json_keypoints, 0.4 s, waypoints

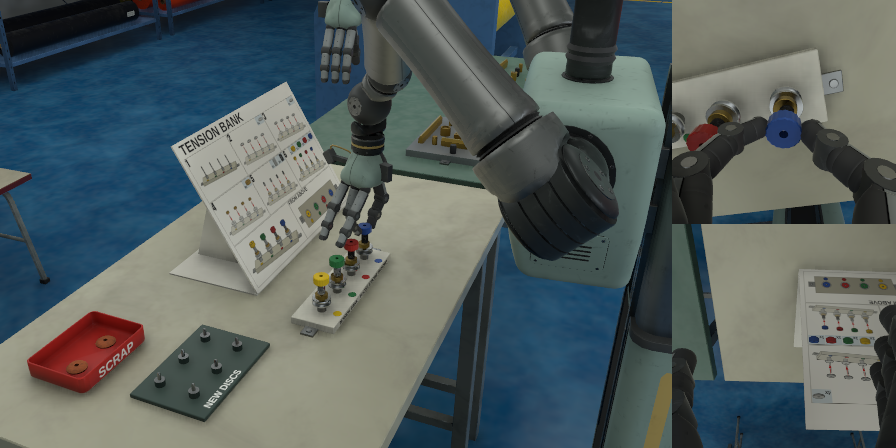R 528 -400 304, 0 0 -100, 0 100 0, 126, tips 0 -75 145, 23 74 147, 0 74 147, -23 74 147. L 405 -114 87, 2 3 -100, -41 -91 -4, 21, tips 0 20 145, 23 -87 140, 0 -18 147, -23 -94 136. Base. Camera 89 1028 701, 27 -84 -46, -95 -30 -1
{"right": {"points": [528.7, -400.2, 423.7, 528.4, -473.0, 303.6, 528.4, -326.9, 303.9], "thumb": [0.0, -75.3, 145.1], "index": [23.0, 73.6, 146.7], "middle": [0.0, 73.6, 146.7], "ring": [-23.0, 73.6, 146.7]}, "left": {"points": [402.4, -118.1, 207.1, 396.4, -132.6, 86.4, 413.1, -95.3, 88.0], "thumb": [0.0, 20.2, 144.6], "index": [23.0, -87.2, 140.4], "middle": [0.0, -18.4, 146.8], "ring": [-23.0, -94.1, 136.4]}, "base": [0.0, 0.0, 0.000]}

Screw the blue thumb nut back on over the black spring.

{"right": {"points": [528.2, -400.4, 423.7, 528.1, -473.3, 303.6, 528.0, -327.2, 303.8]}, "left": {"points": [398.8, -115.2, 207.4, 390.0, -117.7, 87.0, 415.7, -111.7, 87.9], "thumb": [0.0, 15.7, 143.2], "index": [23.0, -87.5, 140.2], "middle": [0.0, -11.3, 144.6], "ring": [-23.0, -93.9, 136.8]}, "base": [0.3, -0.4, 0.000]}
